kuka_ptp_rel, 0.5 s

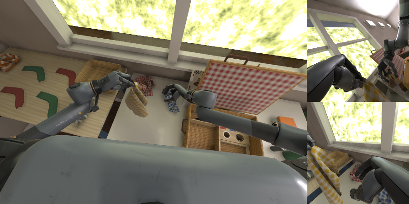R joints 23 64 -69 120 13 -15 96, 443 -32 1039, -16 70 -70, 98 22 0, 36, tips 17 20 123, 26 73 125, 6 73 124, -13 40 67. L joints -19 60 -20 118 -25 30 66, 433 150 1144, 39 -63 -67, -37 56 -74, 0, tips 14 -39 124, 24 -49 124, 6 -50 125, -14 -43 56. Torso joints 866. Base. Head 6 63. Camera 113 7 1601, 45 5 -89, 10 -99 0

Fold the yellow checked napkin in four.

R: PTP_REL {A1 2.60, A2 -0.40, A3 -1.37, A4 0.05, A5 -0.38, A6 -0.96, A7 2.06}
R: GRIP(36.5)
R: SET_index({index_x -0.1, index_y 1.4, index_z -0.2})
L: PTP_REL {A1 -8.46, A2 -7.06, A3 1.42, A4 9.47, A5 -4.37, A6 -17.40, A7 -2.61}
